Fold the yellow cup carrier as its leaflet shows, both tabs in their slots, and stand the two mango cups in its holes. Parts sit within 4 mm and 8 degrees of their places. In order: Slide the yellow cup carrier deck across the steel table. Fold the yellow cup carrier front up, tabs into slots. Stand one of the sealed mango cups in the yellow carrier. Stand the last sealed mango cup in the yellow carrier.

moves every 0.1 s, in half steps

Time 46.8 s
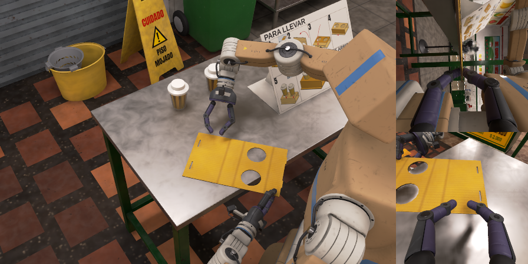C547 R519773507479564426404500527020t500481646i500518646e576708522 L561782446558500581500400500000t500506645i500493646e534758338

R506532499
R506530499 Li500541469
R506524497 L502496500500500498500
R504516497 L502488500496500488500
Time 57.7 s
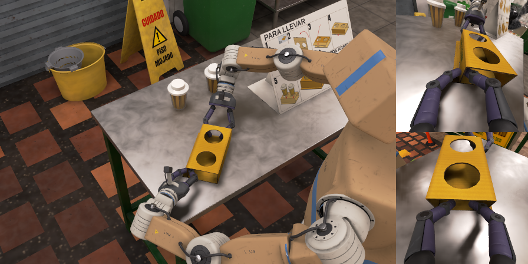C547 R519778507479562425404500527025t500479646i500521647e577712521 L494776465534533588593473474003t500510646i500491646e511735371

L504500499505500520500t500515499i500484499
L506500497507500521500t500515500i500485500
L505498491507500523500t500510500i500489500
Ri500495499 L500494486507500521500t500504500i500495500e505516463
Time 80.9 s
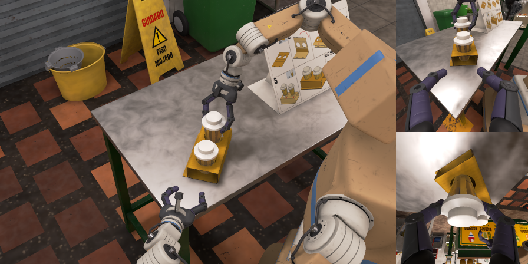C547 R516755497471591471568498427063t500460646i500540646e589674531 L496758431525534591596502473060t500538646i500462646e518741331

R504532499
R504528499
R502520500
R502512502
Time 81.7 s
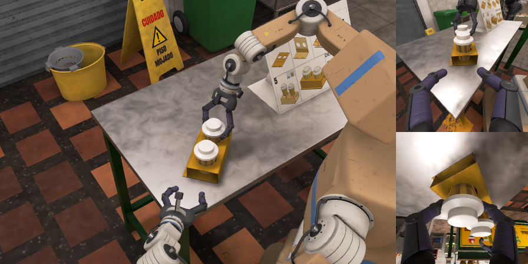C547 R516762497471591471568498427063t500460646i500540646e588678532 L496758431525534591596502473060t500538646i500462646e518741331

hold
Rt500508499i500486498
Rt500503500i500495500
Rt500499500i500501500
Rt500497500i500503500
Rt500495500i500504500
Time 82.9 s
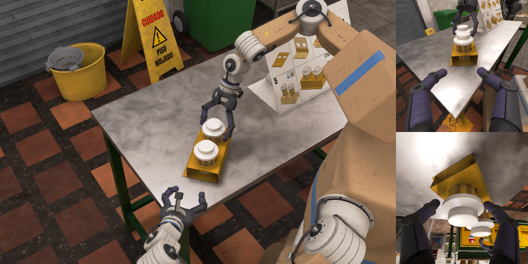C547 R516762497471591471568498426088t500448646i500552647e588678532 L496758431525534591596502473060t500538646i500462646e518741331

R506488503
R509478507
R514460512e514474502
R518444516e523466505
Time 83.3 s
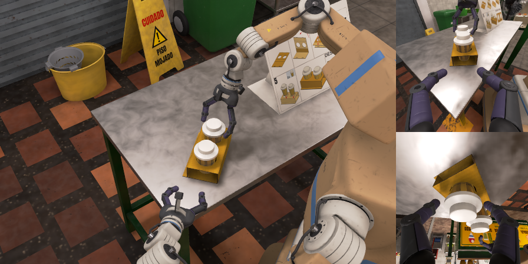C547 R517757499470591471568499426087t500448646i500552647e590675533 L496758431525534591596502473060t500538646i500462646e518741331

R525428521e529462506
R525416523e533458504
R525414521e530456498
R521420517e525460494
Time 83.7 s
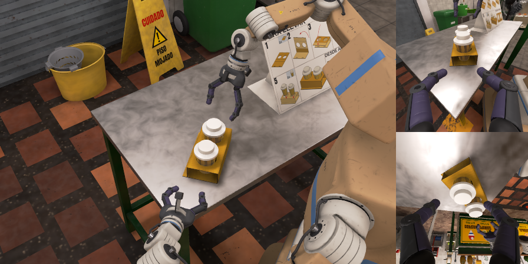C547 R522741503470591471568499426087t500448646i500552647e598666534 L496758431525534591596502473060t500538646i500462646e518741331

R516438514e517472494
R511458509e509482493
R507478505
hold
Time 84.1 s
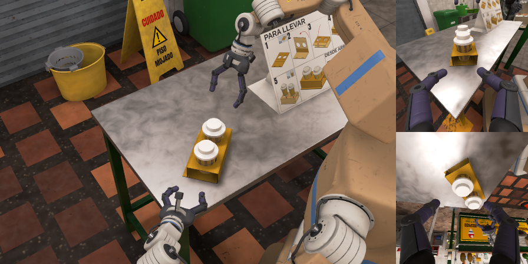C547 R524732505470591471568499426087t500448646i500552647e602661534 L496758431525534591596502473060t500538646i500462646e518741331

hold
hold
hold
hold
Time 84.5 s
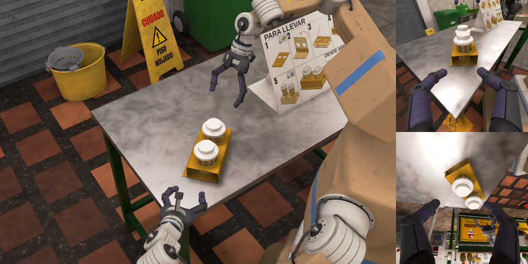C547 R524732506471591471568498426087t500448646i500552647e602661534 L496758431525534591596502473060t500538646i500462646e518741331

hold
hold
hold
hold
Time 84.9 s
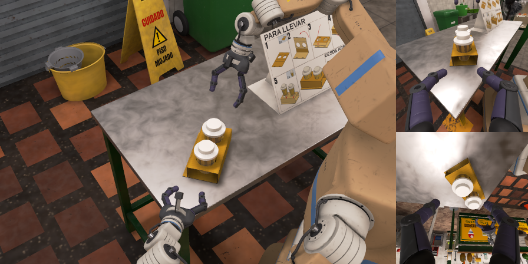C547 R524732506471591471568498426087t500448646i500552647e602661534 L496758431525534591596502473060t500538646i500462646e518741331

done
